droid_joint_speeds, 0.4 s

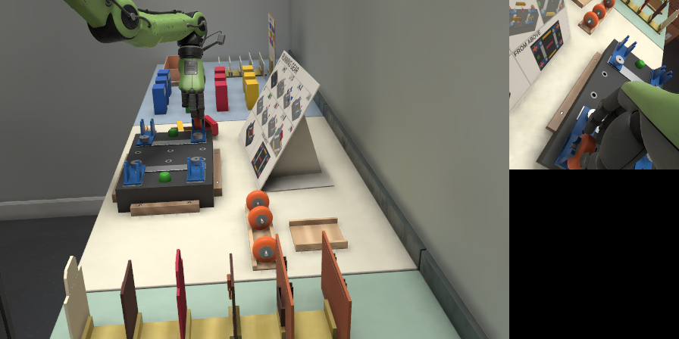R joints 35 12 49 -105 148, 515 -311 127, 21 13 -97, -89 -37 -25, 20, tips 15 28 124, 25 67 126, 6 60 121, -10 40 64. Torso joints 886. Base. Camera -775 -958 566, 86 33 -39, 34 -94 -3

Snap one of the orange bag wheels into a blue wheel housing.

[-0.03, 0.00, 0.14, -0.10, 0.01, 0.44, 0.000, -0.010, 0.000, -0.006, 0.010, 0.000, 0.000, 0.010, 0.000, 0.000, 0.000, 0.000, 0.002, 0.000, 0.000, 0.002]
